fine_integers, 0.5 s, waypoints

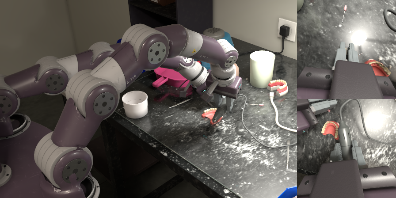R 618 -164 101, 26 20 -94, 36 -93 -10, 26. L 723 -82 20, 46 -50 -74, -80 -60 -9, 8. Camera -198 -897 835, 49 68 -54, 77 -63 -9
61758,-16446,10050,-29079,-5151,-4425,2623,72310,-8214,2013,24104,-12550,9961,820

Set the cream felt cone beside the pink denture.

61803,-16447,10078,-29080,-5150,-4420,14,71001,-7081,5023,24338,-12414,9438,0
